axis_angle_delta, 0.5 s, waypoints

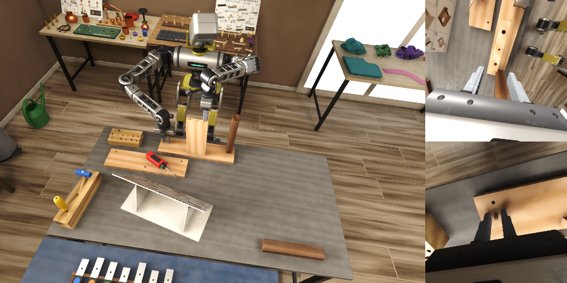R 468 -123 793, 0 0 -100, 0 100 0, 21. L 514 108 1107, 2 -1 -100, -100 1 -2, 50. Base. Camera 1331 177 1921, -63 -2 -78, -12 99 8

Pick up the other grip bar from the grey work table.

right position: 0.0 -0.1 19.3
left position: 0.0 0.0 0.0
base: 0.0 0.0 0.0
